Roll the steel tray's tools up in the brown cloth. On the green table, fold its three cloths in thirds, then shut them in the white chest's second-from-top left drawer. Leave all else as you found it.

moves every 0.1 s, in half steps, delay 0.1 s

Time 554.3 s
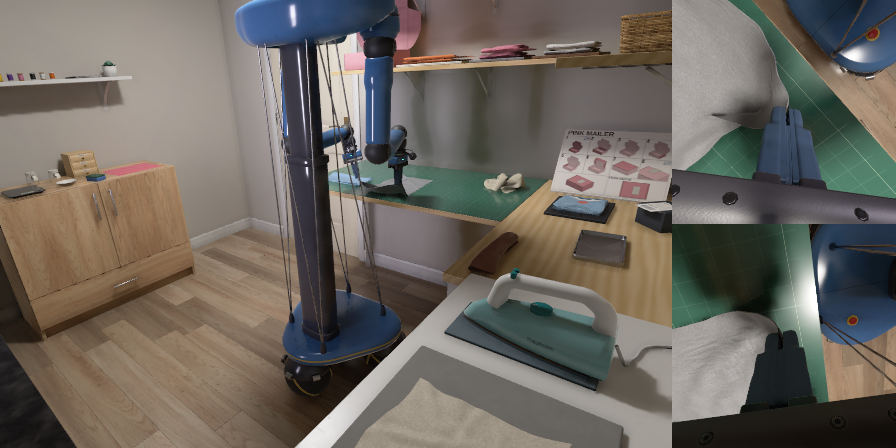C521 R568624698501600502435502424002e537572623 L523624736522596482403523500001e449571696

R514464517508500494500 L513464515486470493500
R514466517508500494500 L513464515486470493500
R514466517508500494500 L515466514488470492500
R513464515508500494500 L515466514488470492500
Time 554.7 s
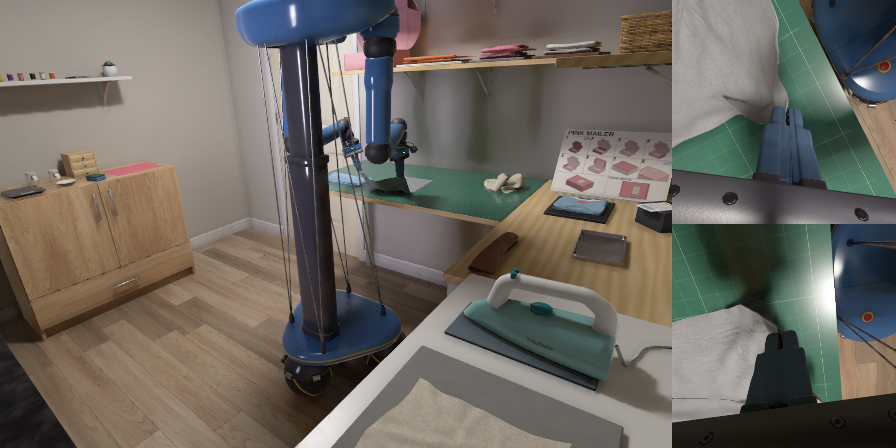C521 R570617701506600507435509424002e537572624 L525617739531593479406526478001e451572696

R513464515506500495500 L514464517486468493500
R513464515505500493500 L514464517486468493500
R513464515506500492500 L514464517487470490500
R514466517508500494500 L513464515487470490500
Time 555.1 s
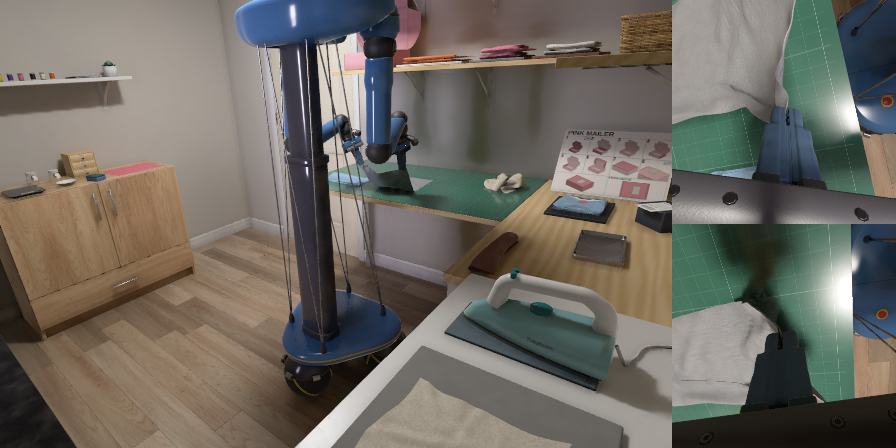C521 R574608705511599513436517425002e538572627 L529608743543588479417528451001e453572697

R514464517508500494500 L513464515488468492500
R513464515508500494500 L514464517486468493500
R512468514508500494500 L511468517486472493500
R509480508 L506480510493484495500
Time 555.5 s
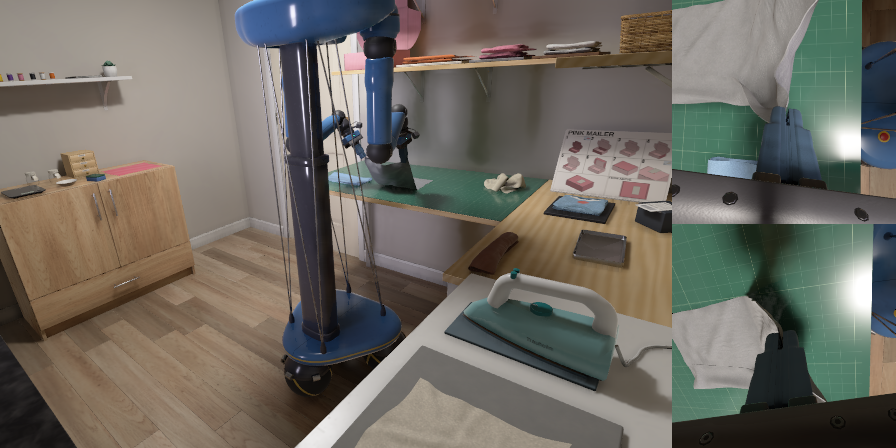C521 R576601708515597518437524426002e539572629 L531601746552584481431527432001e453572697

R503492503 L503494503499494498500
hold
hold
hold
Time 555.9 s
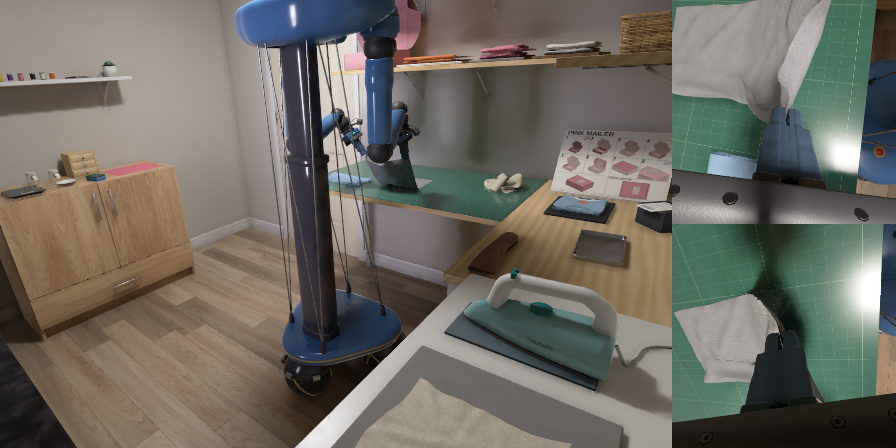C521 R577599709517597520437526427002e540572630 L532599748555582482437526426001e454572697

hold
hold
hold
hold
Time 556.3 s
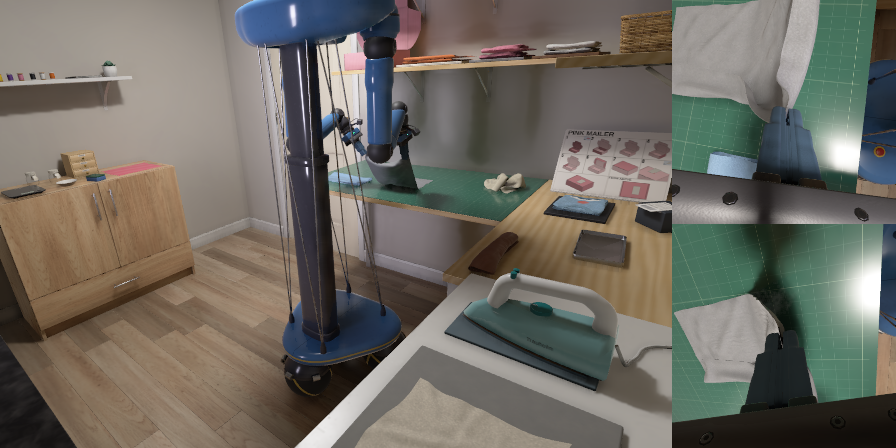C521 R577599709517597520437526427002e539572630 L532599748555582482437526427001e454572697

hold
hold
hold
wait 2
R495518497497500503500 L493516495505512503500
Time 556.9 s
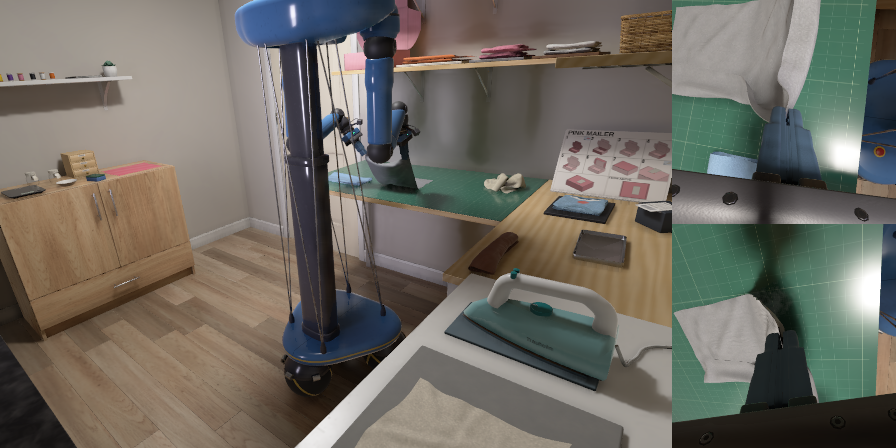C521 R577599709517597520437526427002e539572629 L532599748555582482437526427001e454572697

R488534492494500505500 L486534493512522508500
R485540492494500505500 L484540493513526510500
R485540492494500505500 L482540492515526508500
R485540492492500506500 L482540492515526508500
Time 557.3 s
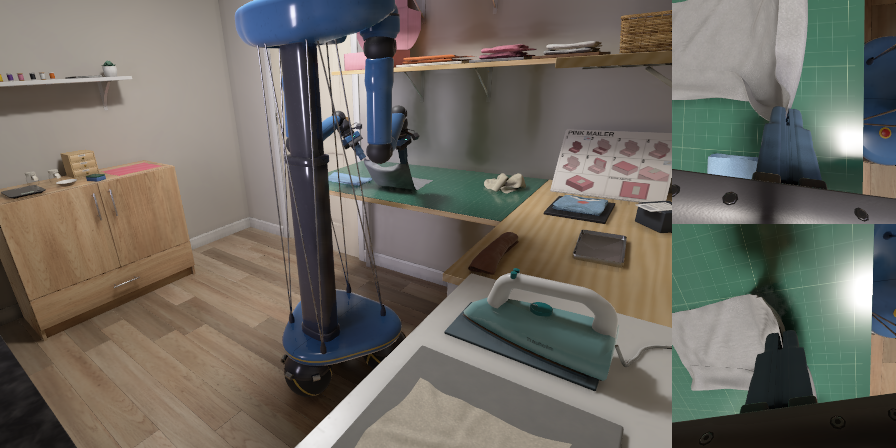C521 R575606708514598516436521426002e539572628 L530606747547586481425528440001e453572696

R484540490492500506500 L484540493512526508500
R484540490494500505500 L485540495512526508500
R485540492495500507500 L485540495515526508500
R485538492494500508500 L484538493515526508500
